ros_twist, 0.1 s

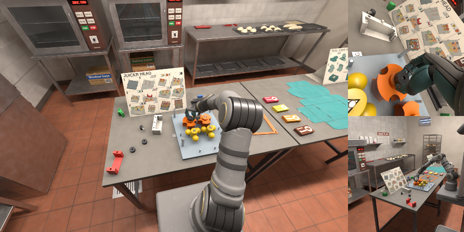R 549 -69 95, 0 0 -100, 86 51 0, 23, tips 11 19 104, 18 56 105, 4 54 104. Base. Head -12 47. Camera 18 142 712, 67 -14 -73, -20 -98 0

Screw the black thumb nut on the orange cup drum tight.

twist: {linear: {x: -0.007, y: -0.003, z: -0.006}, angular: {x: 0.01, y: 0.02, z: -1.53}}
gripper: {position: 0.008}
thumb: {thumb_x: 0.012, thumb_y: 0.011, thumb_z: -0.001}
index: {index_x: 0.000, index_y: 0.000, index_z: 0.000}
middle: {middle_x: -0.001, middle_y: 0.011, middle_z: 0.007}
cmd_vel: {linear: {x: 0.000, y: 0.000}, angular: {z: 0.00}}
head: {pan: 0.00, tilt: 0.00}
